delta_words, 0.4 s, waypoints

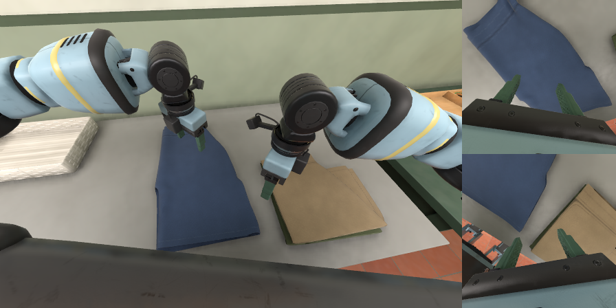R 103 345 181, -5 99 -12, 52 13 85, 72. L -119 334 313, -3 100 8, 81 7 -58, 72. Base. Head 5 52. Camera 478, 0 79 62, 100 0 0

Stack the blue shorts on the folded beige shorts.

R left 20 up 5 away 27 tipaway 2 ccw 13 open 7 L left 36 up 4 near 23 tipnear 2 cw 15 open 7 B500500500
